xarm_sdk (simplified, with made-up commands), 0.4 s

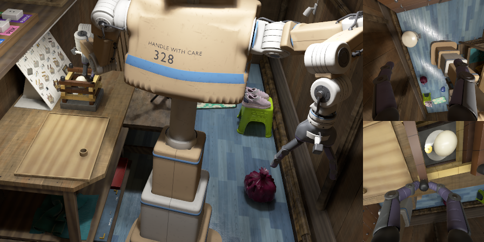R -313 -520 184, -1 0 -100, -99 10 0, 15, tips 0 -15 145, 0 16 145. L 399 393 467, 0 0 -100, 0 -100 0, 126, tips 0 75 146, 0 -74 147. Base. Camera 1202 204 1113, -81 -14 -57, -22 97 7
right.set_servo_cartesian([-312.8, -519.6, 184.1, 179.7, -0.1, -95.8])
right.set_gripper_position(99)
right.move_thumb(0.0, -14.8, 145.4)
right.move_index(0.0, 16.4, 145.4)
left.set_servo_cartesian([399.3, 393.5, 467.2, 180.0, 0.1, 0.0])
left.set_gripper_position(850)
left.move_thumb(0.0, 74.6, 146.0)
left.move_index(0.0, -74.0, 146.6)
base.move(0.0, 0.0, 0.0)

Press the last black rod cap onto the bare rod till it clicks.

right.set_servo_cartesian([-311.0, -510.7, 192.9, 179.7, -0.1, -95.9])
right.set_gripper_position(0)
right.move_thumb(0.0, -4.8, 141.4)
right.move_index(0.0, 1.4, 139.4)
left.set_servo_cartesian([399.2, 393.4, 467.3, 180.0, 0.1, 0.0])
base.move(0.2, 0.1, 0.0)
